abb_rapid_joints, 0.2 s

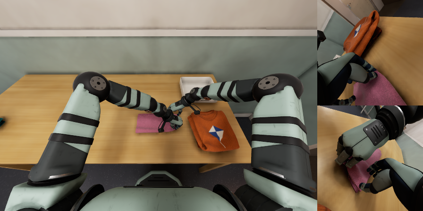R joints 115 23 27 90 -4 -35 -97, 503 -102 40, 0 1 -100, -5 100 1, 36, tips 12 14 104, 18 63 105, 3 63 105, -11 64 102. L joints 111 -1 42 97 3 -8 -74, 418 -104 22, -1 0 -100, -4 100 0, 0, tips 11 -30 104, 16 -42 105, 4 -43 106, -10 -39 103. Torso joints 692. Base. Head 0 52. Camera 130 -1 618, 61 0 -79, 0 -100 0
T_ROB_R: MoveAbsJ [115.0,22.6,26.9,89.6,-4.1,-34.5,-96.9], vmax, fine, tool0;
T_ROB_R: g_MoveTo 36.4;
T_ROB_R: Set_thumb [12.4,14.4,104.2];
T_ROB_R: Set_index [17.5,63.3,105.2];
T_ROB_R: Set_middle [3.2,63.4,104.9];
T_ROB_R: Set_ring [-10.9,64.0,102.4];
T_ROB_L: MoveAbsJ [110.7,-0.7,42.3,96.6,3.4,-8.2,-74.3], vmax, fine, tool0;
T_ROB_L: g_MoveTo 0.0;
T_ROB_L: Set_thumb [11.1,-30.3,104.1];
T_ROB_L: Set_index [15.6,-42.3,105.3];
T_ROB_L: Set_middle [3.9,-43.1,105.6];
T_ROB_L: Set_ring [-10.5,-38.9,102.6];
Set_torso [692.3];
Set_base [0.0,0.0,0.0];
Set_head [0.0,52.0];

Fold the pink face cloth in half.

T_ROB_R: MoveAbsJ [115.1,22.8,26.7,89.9,-4.1,-34.5,-97.1], vmax, fine, tool0;
T_ROB_R: g_MoveTo 35.2;
T_ROB_R: Set_thumb [12.4,15.4,104.2];
T_ROB_R: Set_index [17.5,62.3,105.2];
T_ROB_R: Set_middle [3.2,63.3,105.9];
T_ROB_R: Set_ring [-10.9,61.0,102.4];
T_ROB_L: Set_thumb [14.8,-50.5,96.0];
T_ROB_L: Set_index [16.5,-29.0,99.3];
T_ROB_L: Set_middle [4.1,-35.2,101.6];
T_ROB_L: Set_ring [-10.4,-39.2,102.4];
